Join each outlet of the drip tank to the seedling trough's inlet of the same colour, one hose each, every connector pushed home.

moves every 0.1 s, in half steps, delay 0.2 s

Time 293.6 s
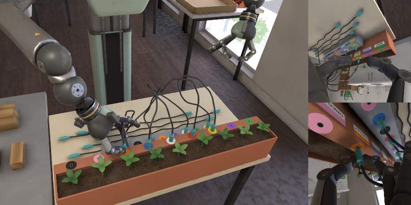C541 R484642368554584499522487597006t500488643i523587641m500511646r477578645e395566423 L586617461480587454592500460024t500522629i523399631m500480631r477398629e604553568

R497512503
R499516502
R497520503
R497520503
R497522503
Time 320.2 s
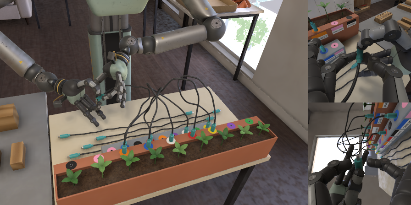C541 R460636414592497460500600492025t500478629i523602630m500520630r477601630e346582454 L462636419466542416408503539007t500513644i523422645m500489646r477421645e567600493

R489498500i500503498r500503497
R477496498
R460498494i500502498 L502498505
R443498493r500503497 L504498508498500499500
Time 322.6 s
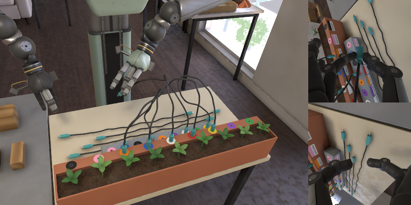C541 R420650410536587467454547575024t500478629i523602629m500520630r477600631e333561467 L483631422460575447518563575007t500513644i523422645m500489646r477421645e579555488

R492516499534518531500 L529518514498528457500
R493516502532516528500 L531520513498528457500
R497510503524512521500 L531520513498526457500
R501506504514508514500 L531520515498526457500
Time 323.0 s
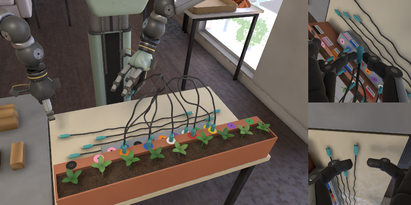C541 R417655409508599490460512591024t500478629i523602629m500520630r477600631e350564445 L490635424476585454557551565007t500513644i523422645m500489646r477421645e570543482

R501504504 L530522517498526457500
R501500504503500503500e512494489 L528522516498526457500
L529522514498526457500
R501498503500500500500 L531522509499526460500
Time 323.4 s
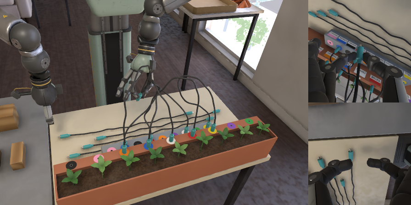C541 R416657409499600499464500593024t500478629i523602629m500520630r477600631e355565441 L496639427493590456579532552007t500513644i523422645m500489646r477421645e563539478

R501500503 L532518492499522466500e454494482
L533512471499516474500e466494488
L535508442499508485500
L537504420500502494500
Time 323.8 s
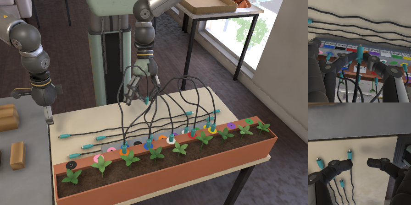C541 R416657410499600500464500593024t500478629i523602629m500520630r477600631e355564440 L503644427511589455593506536007t500513644i523422645m500489646r477421645e553537474

L537504413
L536510417e498518495
L530516428e492520493
L521518440e490524492
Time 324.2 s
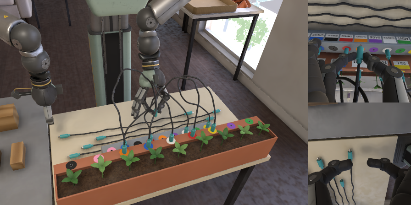C541 R416657409499600500464500593024t500478629i523602629m500520630r477600631e355564440 L511646411516588455595499532007t500513644i523422645m500489646r477421645e552539473

L517518459
L512512477
L508506490
hold
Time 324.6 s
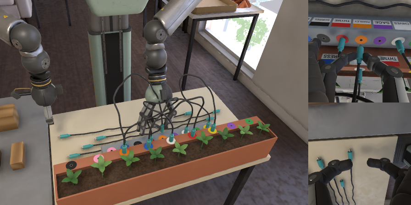C541 R416657409499600500464500593024t500478629i523602629m500520630r477600631e355564440 L516650398516588455595499532007t500513644i523422645m500489646r477421645e550543471

R501498503
hold
hold
hold
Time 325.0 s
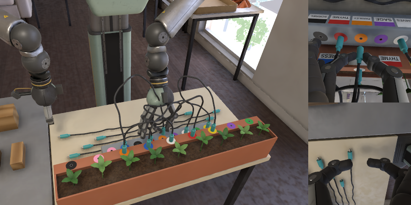C541 R416657410499600500464500593024t500478629i523602629m500520630r477600631e355564440 L517651396516588455595499532007t500513644i523422645m500489646r477421645e550544471

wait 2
L501502503497500501500
L503506503493502502500
L504510506490500503500
L504512506490500505500
L502510505492500506500
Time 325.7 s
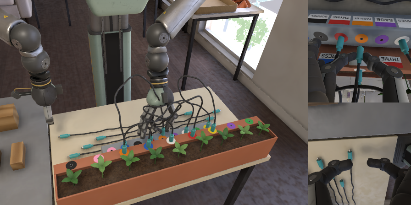C541 R416657410499600500464500593024t500478629i523602629m500520630r477600631e355564440 L517652396515586452595501531007t500513644i523422645m500489646r477421645e552545472

L503510503494500504500
L503510503
L501510503e504522499
L499506502e506524500
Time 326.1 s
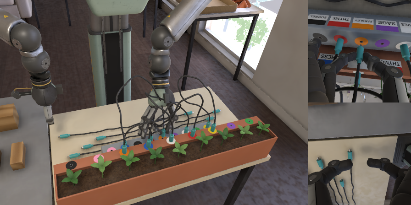C541 R416657410499600500464500593024t500478629i523602629m500520630r477600631e355564440 L518654397512584447595506531007t500513644i523422645m500489646r477421645e555547473

L501506503e504520499
L502506501e502514501
L502508501
L502508501
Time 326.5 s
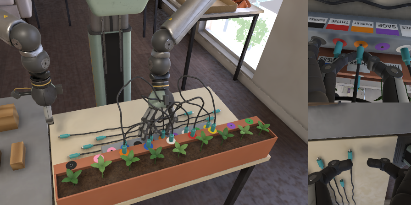C541 R416657410499600500464500593024t500478629i523602629m500520630r477600631e355564440 L518656397512584447595506531006t500513643i523422645m500489646r477421645e556550473

hold
hold
hold
L501508503
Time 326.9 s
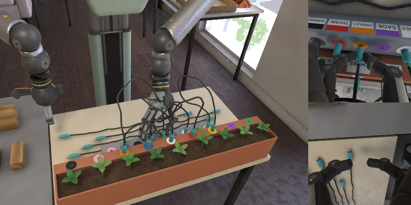C541 R416657410499600500464500593024t500478629i523602629m500520630r477600631e355564440 L518656397512584447595506531006t500513643i523422645m500489646r477421645e557551473

L501512503
L501516503
L501518503
L501518504
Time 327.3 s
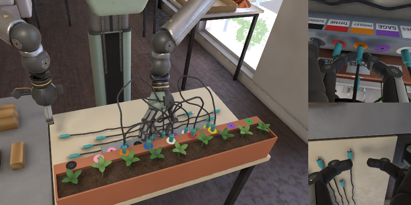C541 R416657410499600500464500593024t500478629i523602629m500520630r477600631e355564440 L518657397512584446595506532006t500513643i523422645m500488646r477421645e557552473

L501518503
L501516503
L501518504
hold
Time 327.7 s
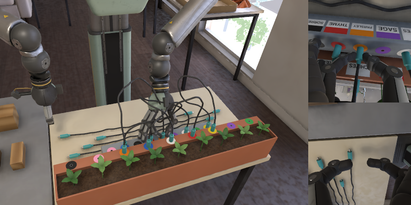C541 R416657410499600500464500593024t500478629i523602629m500520630r477600631e355564440 L518658397512583446595506532006t500513643i523422645m500488646r477421645e557553473

hold
R512504502 L501516504m500540472r500501500
R521512505e521500484 L501512504t500481491i500494497m500531482r500495497
R530528500e526500480 L501504504t500496498i500486492m500511495r500486492
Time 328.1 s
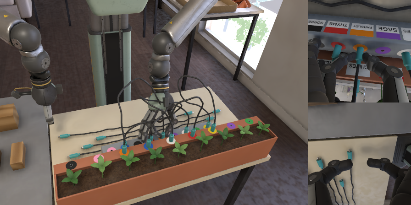C541 R416657410499600500464500593024t500478629i523602629m500520630r477600631e355564440 L518658397512583446595506532006t500512643i523422645m500488646r477421645e557553473

R533540490e536508475 L501498504t500507502i500477485m500495501r500481489
R528548482e538522477 L501496504500500500500t500508502m500493501r500482488
R521550478e534522480 L501492504t500509502m500492501r500484487
R512540483e526516486 L500488506t500506501i500494495m500493500r500489490
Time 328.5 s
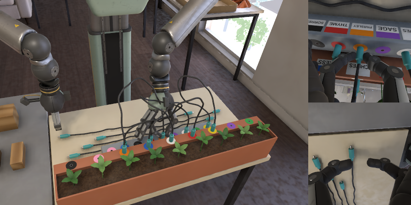C541 R423666408499600500464499593024t500478629i523602629m500520630r477600631e363566435 L518658397512584447595506531014t500517644i523403634m500485646r477403634e557552473

R506522489e518514491 L499484510t500502500m500495500r500490490
R504510495 L496474518
R502502501 L495464526
L493458538m500500501r500501501
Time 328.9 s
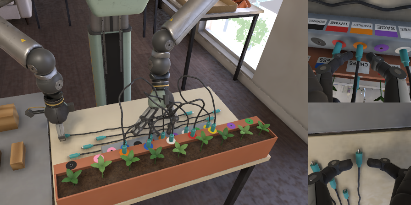C541 R425672404499600500464499593024t500478629i523602629m500520630r477600631e366569434 L518655398512584447595506531025t500522645i523398629m500479646r477394626e557551473

L488458551m500502500r500503503
L481460565m500503500r500503503e507466509
L477468577e499470504
L474474580e495474502
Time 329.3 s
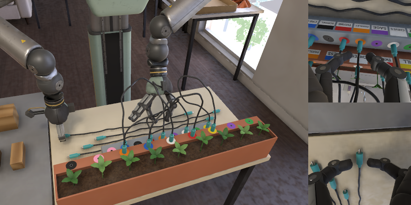C541 R425672404499600500464500593024t500478629i523602629m500520630r477600631e366569434 L515647407512584446595507531025t500521645i523397629m500479647r477396628e560545476

L474478580
L480484563
L487490544
L494494523
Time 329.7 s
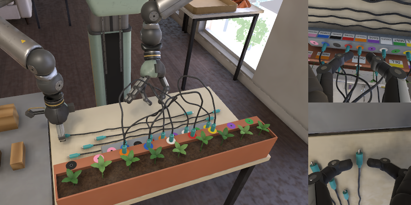C541 R425672404499600500464500593024t500478629i523602629m500520630r477600631e366569434 L508641425512584446595507531023t500521645i523397629m500481647r477397629e559539476

hold
hold
hold
R501500503500502500500
R499504504500506500500
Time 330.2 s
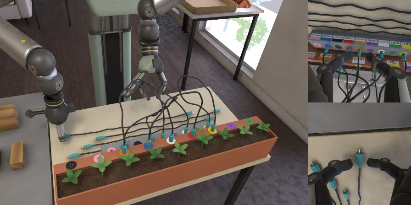C541 R425672404499600500464500593024t500478629i523602629m500520630r477600631e367569434 L508640427512584447595506532023t500521645i523397629m500481647r477398629e559538476

R499508504500510500500
R499510504500510500500
R501508504500506500500
R501508504
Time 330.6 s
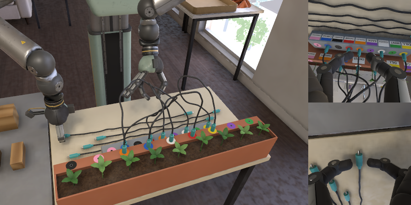C541 R424674405499600500469499595024t500478629i523602629m500520630r477600631e367570434 L507640427512584447595506532023t500521645i523397629m500481647r477398629e559538476

R501508503
R501508503
R501508503
R501508503
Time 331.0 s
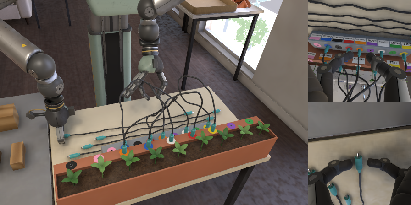C541 R424676405499600500471499596024t500478629i523602629m500520630r477600631e367571434 L507640427512584447595506531023t500521645i523397629m500481647r477398629e559538476

R501508503
R501508503
R501498503r500502498
hold
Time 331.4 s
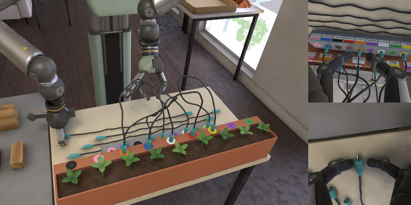C541 R424678405499600500471499596024t500479629i523602629m500520630r477601631e367572434 L507640427512584447595506532023t500521645i523397629m500481647r477398629e559538476

Rr500503497
Rr500504496
Rr500505496
Rr500502497
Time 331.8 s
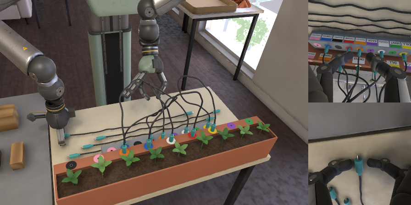C541 R424678405499600500471499596024t500479629i523602629m500520630r477601631e367572434 L507640427512584447595506532023t500521645i523397629m500481647r477398629e559538476

Rt500501500m500499500r500501499
Rt500504500m500496500
hold
Rt500504500m500496500
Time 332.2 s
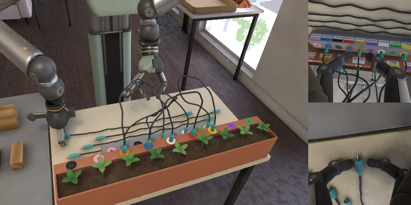C541 R424678405499600500471499596023t500479629i523602629m500520630r477603629e367572434 L507640427512584447595506531023t500521645i523397629m500481647r477398629e559538476

Rt500503500m500495500
Rt500503500
Rt500503500m500495500
Rt500503500m500495500
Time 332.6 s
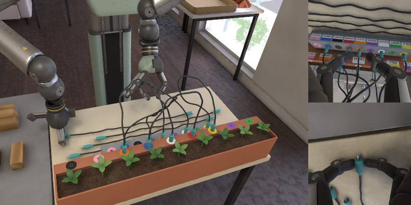C541 R424678405499600500471499596014t500483629i523602629m500515630r477603629e367572434 L507640427512584447595506532023t500521645i523397629m500481647r477398629e559538476

Rt500499500m500499500
Rt500502498i500497502m500495497r500497502
Rt500505496i500494505m500491494r500494505
R501500503t500507496i500494505m500489493r500494505
R501500503t500507497i500494505r500494505
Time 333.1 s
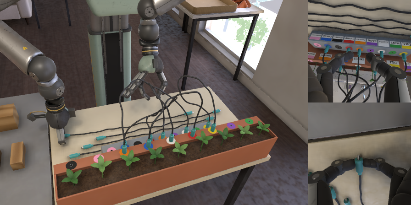C541 R424678405499600500471499596011t500484629i523602630m500512631r477602630e367572434 L507640427512584447595506532023t500521645i523397629m500481647r477398629e559538476

R501502503i500494505m500490495r500494505
Rt500507497i500494505r500494505
R500500500i500494505r500494505
Ri500494505m500489495r500494505
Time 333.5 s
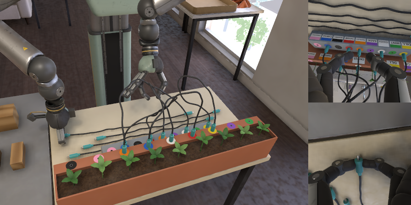C541 R424678405499600501471499596008t500485628i523598633m500511629r477599632e368572433 L507640428512584447595506531023t500521645i523397629m500481647r477398629e559538476

hold
Ri500492506r500491506
hold
hold
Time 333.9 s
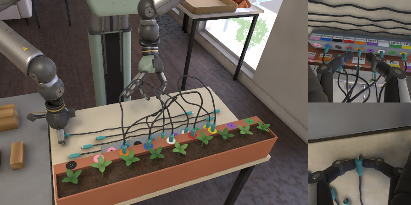C541 R424678405499600502471498596008t500485628i523597634m500511630r477597634e368572433 L507640428512584447595506532023t500521645i523397629m500481647r477398629e559538476

R503498499 L497492516t500501500m500499500
R503494499t500511494i500495504m500482489 L489484530t500502500m500498500
R506486502t500516489m500475481r500493504 L483474547499504497500
R511480504m500475481r500493504 L480470557495508496500
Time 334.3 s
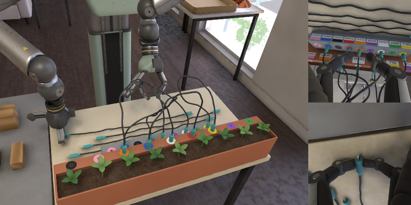C541 R424677405498600502471497596008t500485628i523594637m500511630r477594636e368571433 L507639430512584447595506531023t500521645i523397629m500480647r477398629e558537476

R524480511t500517489i500498501m500474481r500493504 L478470551491518490500e462464493
R535478516r500493504 L480476540486528485500e445450493
R534470523498500499500r500494503 L484482526483536481500e449460495
R529460527501498498500i500502499r500494503 L486486521481540481500
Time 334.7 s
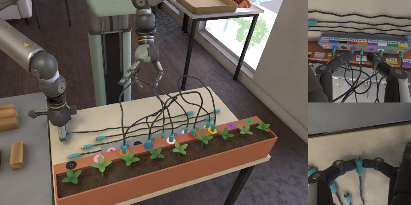C541 R427674406499600501471499596007t500486628i523589640m500510630r477587640e368571433 L502634439511581443597504524026t500523645i523397629m500479647r477398629e553532475

R527454533504488495500r500495503 L488488517479540480500
R526452541507480492500e497466497 L490488516480542478500
R530458549513470488500e499466496 L488486515480540478500
R540464554516462484500 L488486517479540480500
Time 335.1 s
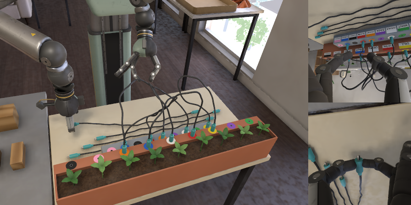C541 R433667411501600502467499594006t500486628i523586642m500510630r477580644e369568432 L499631443504571430599491496026t500523645i523397629m500479647r477398629e544527473

R542472555516460484500 L488488517479540480500
R542472551516462484500 L489490513481538481500e531496509
R537474539515468486500 L491494514486532485500e549476524
R533474526510474489500 L493494513489524490500e546462531
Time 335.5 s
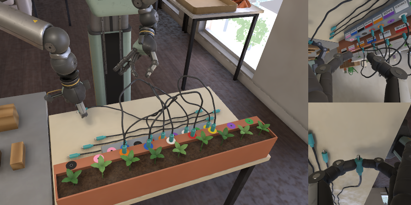C541 R441659423509599513444495582006t500486628i523588641m500510630r477578645e369563432 L496628445492561421591472469026t500523645i523397629m500479647r477398629e542527473

R529476521510478491500 L494492511492516493500r500499499e520458526
R525474519510480491500 Le499468515
R516482514506486494500e513486494 L492494506
R506492506 Lr500499499
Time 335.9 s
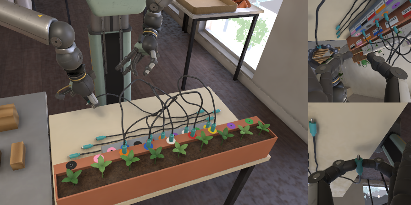C541 R449653430514596525426493566006t500486628i523588641m500510630r477578645e372562430 L495626446483555418580460456027t500523645i523397629m500479647r477398629e549520478

R503498503
hold
hold
hold
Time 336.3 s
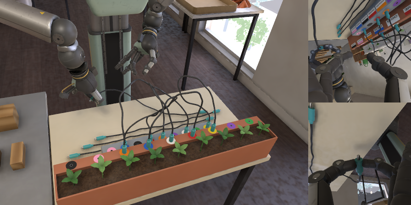C541 R451651431515595528423494563006t500486628i523588641m500510630r477578645e373560429 L494626446482555419580460455026t500523645i523397629m500479647r477398630e549519479

hold
R505492504503496499500
R513486507504492495500
R524476511506484494500
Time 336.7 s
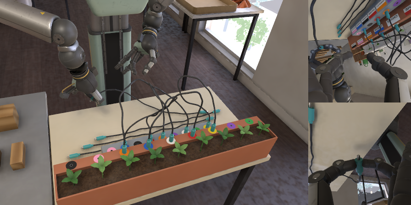C541 R451651431515595528423494563006t500486628i523588641m500510630r477578645e373560429 L494626446482555419580460455026t500523645i523397629m500479647r477398630e549519479

R531468515510478491500
R537462515510474489500e533472484
R537460515510474489500e537466485
R535462515510476489500
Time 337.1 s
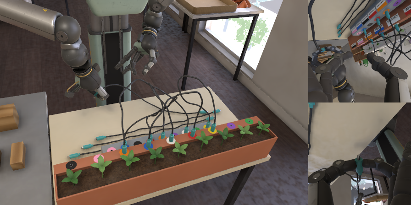C541 R455647433516593534416495554006t500486628i523588641m500510630r477578645e376559428 L494626446482555419580460455026t500523645i523397629m500479647r477398630e549519479

R533466516512478489500
R525474513509482493500
R516482508504488495500
hold
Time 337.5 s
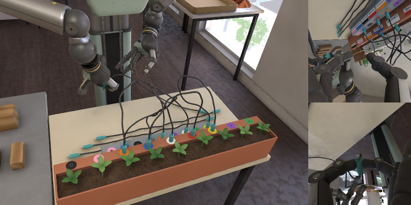C541 R463639436516588545407498537006t500486628i523588641m500510630r477578645e383554425 L494626446482555419580460455026t500523645i523397629m500479647r477398630e549519478

R502496505501498498500
hold
R499498502
Le504502501
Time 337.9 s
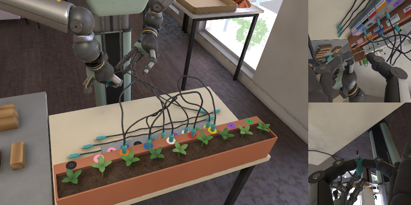C541 R465636437516587547405500531006t500486628i523588641m500510630r477578645e385553425 L494626446482555419580460455026t500523645i523397629m500479647r477398630e549519478

Le535522504
L497496503e566544511
Le577554516
Le574560520
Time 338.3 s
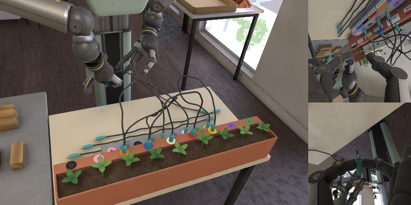C541 R464636437516586548405500531006t500486628i523588641m500510630r477578645e385553425 L494626446482555419580460455026t500523645i523397629m500479647r477398630e556524480

L497496503498500499500e592578528
Le575572528
Le556562528
Le551564531
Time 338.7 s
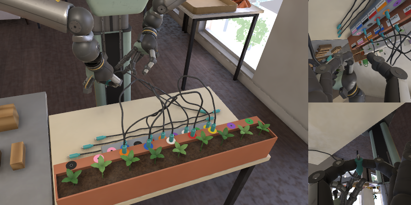C541 R465636437516587547405500531006t500486628i523588641m500510630r477578645e385553425 L495626446482555418580460456026t500523645i523397629m500479647r477398630e572538485

Le546562531
L495494502e541562534
Le535558533
L487498506499504502500e509506510
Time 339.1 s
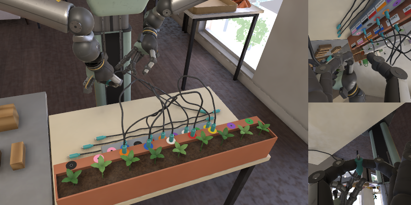C541 R465636437516587548405500531006t500486628i523588641m500510630r477578645e385553425 L494627446482555419580460456026t500523645i523397629m500479647r477398630e582552492

L485498507498508499500e472436477
L493494502495510496500
L496494499494510494500e466446477
L502496501493510495500e471476479
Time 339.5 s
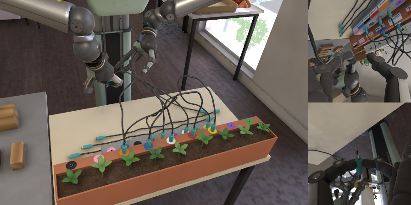C541 R465636437516587547405500531006t500486628i523588641m500510630r477578645e385553425 L493627447480555419579460454026t500523645i523397629m500479647r477398630e582550491

L509494499
L507494498
L500496500497500501500
hold
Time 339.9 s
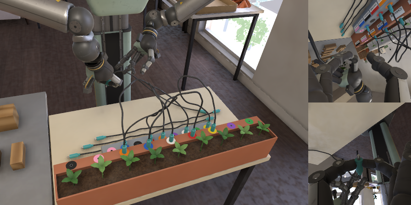C541 R465636437516587548405500531006t500486628i523588641m500510630r477578645e385553425 L493626447477553418574455450026t500523645i523397629m500479647r477398630e577543488

hold
hold
hold
hold
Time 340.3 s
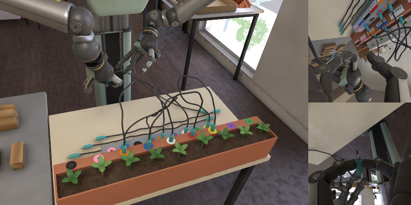C541 R465636437516587548405500531006t500486628i523588641m500510630r477578645e385553425 L493625446477553418575455451026t500523645i523397629m500479647r477398630e577544487

L500502506
hold
hold
L501500503497504497500e517522512
L504500499494510494500e532536524
